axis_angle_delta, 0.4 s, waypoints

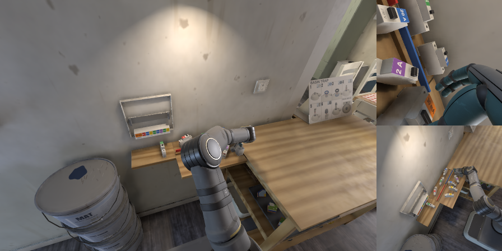R 526 -300 935, 9 -44 -90, 99 8 6, 58, tips 13 4 105, 18 74 106, 3 74 105. Base. Head -17 38. Camera 22 133 1527, 75 -23 -62, -29 -96 0

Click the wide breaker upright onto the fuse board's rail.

position: 0.2 -1.2 -2.1; rotation: -0.41 -0.86 0.31 0.2; gripper: 5.4; thumb: 0.0 0.4 0.0; index: 0.0 -0.1 0.0; middle: 0.0 -0.3 0.0
base: 0.0 0.0 0.0
head: 0.2 0.0
